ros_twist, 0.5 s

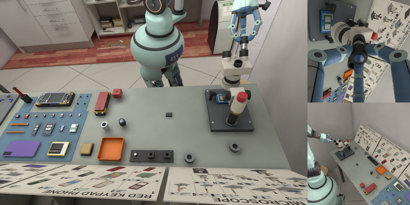R 443 11 1107, 51 -51 -70, 28 -67 69, 25, tips 0 -20 146, 17 10 146, -18 11 146. Base. Camera 682 -597 1514, -52 33 -79, 67 74 -13

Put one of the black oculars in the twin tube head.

twist: {linear: {x: 0.008, y: -0.010, z: -0.009}, angular: {x: 0.00, y: 0.00, z: 0.00}}
gripper: {position: 0.010}
thumb: {thumb_x: 0.000, thumb_y: 0.000, thumb_z: 0.000}
index: {index_x: 0.000, index_y: 0.000, index_z: 0.000}
middle: {middle_x: 0.000, middle_y: 0.000, middle_z: 0.000}
cmd_vel: {linear: {x: 0.000, y: 0.000}, angular: {z: 0.000}}
